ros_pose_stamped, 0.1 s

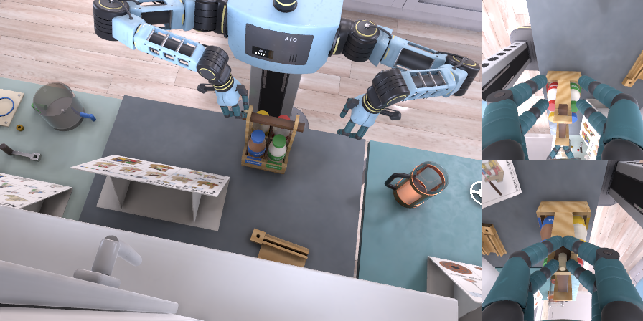R 311 -73 246, 2 33 -94, -100 1 -2, 0, tips 19 -6 130, 19 7 130, -19 12 131, -19 -12 131. L 315 245 299, -3 -19 -98, 100 -1 -3, 38, tips 18 27 131, 19 -27 131, -19 -27 131, -19 27 131. Base. Camera 881 44 1286, -37 -7 -93, -21 98 1
right_pose: {position: {x: 0.3114, y: -0.0729, z: 0.2460}, orientation: {x: -0.696, y: 0.699, z: 0.110, w: 0.127}}
right_gripper: {position: 0.0000}
right_thumb: {thumb_x: 0.0188, thumb_y: -0.0062, thumb_z: 0.1304}
right_index: {index_x: 0.0186, index_y: 0.0071, index_z: 0.1304}
right_middle: {middle_x: -0.0186, middle_y: 0.0117, middle_z: 0.1310}
right_ring: {ring_x: -0.0186, ring_y: -0.0122, ring_z: 0.1311}
left_pose: {position: {x: 0.3147, y: 0.2450, z: 0.2990}, orientation: {x: 0.705, y: 0.703, z: -0.077, w: 0.057}}
left_gripper: {position: 0.0380}
left_thumb: {thumb_x: 0.0181, thumb_y: 0.0271, thumb_z: 0.1307}
left_index: {index_x: 0.0186, index_y: -0.0270, index_z: 0.1310}
left_middle: {middle_x: -0.0186, middle_y: -0.0270, middle_z: 0.1310}
left_ring: {ring_x: -0.0186, ring_y: 0.0269, ring_z: 0.1311}
base: {forward: 0.0000, left: 0.0000, turn_left: 0.000}

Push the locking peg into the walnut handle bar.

right_pose: {position: {x: 0.3114, y: -0.0721, z: 0.2452}, orientation: {x: -0.696, y: 0.699, z: 0.109, w: 0.126}}
right_gripper: {position: 0.0061}
right_thumb: {thumb_x: 0.0188, thumb_y: -0.0132, thumb_z: 0.1303}
right_index: {index_x: 0.0186, index_y: 0.0131, index_z: 0.1304}
right_middle: {middle_x: -0.0186, middle_y: 0.0147, middle_z: 0.1300}
right_ring: {ring_x: -0.0186, ring_y: -0.0142, ring_z: 0.1301}
left_pose: {position: {x: 0.3148, y: 0.2455, z: 0.2988}, orientation: {x: 0.705, y: 0.703, z: -0.077, w: 0.057}}
left_index: {index_x: 0.0186, index_y: -0.0271, index_z: 0.1309}
left_ring: {ring_x: -0.0186, ring_y: 0.0269, ring_z: 0.1312}
base: {forward: 0.0000, left: 0.0002, turn_left: 0.001}
